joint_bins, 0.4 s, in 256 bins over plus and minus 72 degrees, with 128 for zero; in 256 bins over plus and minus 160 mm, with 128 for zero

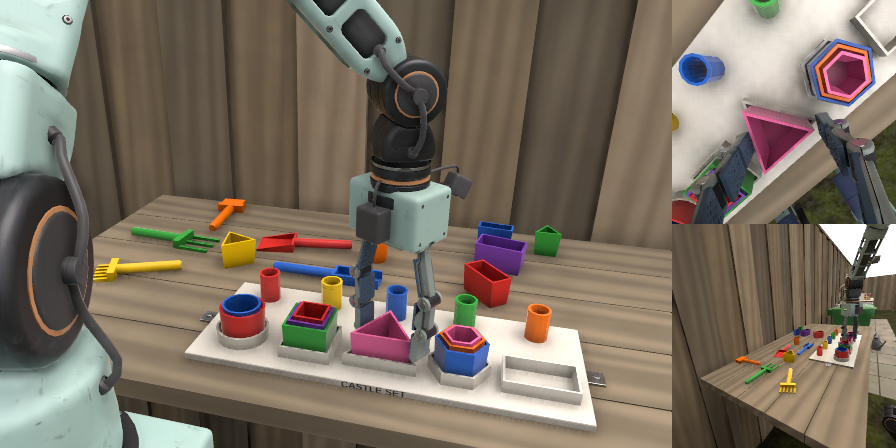R joints -15 34 -51 121 41 44 -32, 394 -185 820, 1 0 -100, -51 -86 -1, 73. Torso joints 276. Base. Camera -196 -270 1202, 89 23 -39, 26 -97 1

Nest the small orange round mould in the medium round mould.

123 125 122 127 125 133 131 135 129 128 128 128
